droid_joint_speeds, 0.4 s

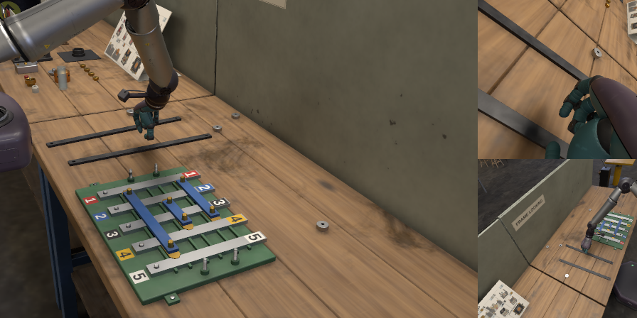R joints 7 64 31 90 20 26 -102, 508 239 43, 0 0 -100, 0 100 0, 19, tips 17 23 106, 17 71 108, 6 43 74, -10 40 66, -21 39 60. Torso joints 776. Base. Camera -12 -1109 702, 48 75 -45, 86 -51 5

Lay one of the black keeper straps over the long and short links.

[-0.02, 0.25, 0.00, -0.12, -0.04, -0.10, -0.08, 0.80, 0.000, 0.000, 0.000, 0.000, 0.000, 0.000, 0.000, 0.000, 0.000, 0.000, 0.000, 0.000, 0.000, 0.000, 0.000, 0.000, 0.000, 0.000, 0.000]
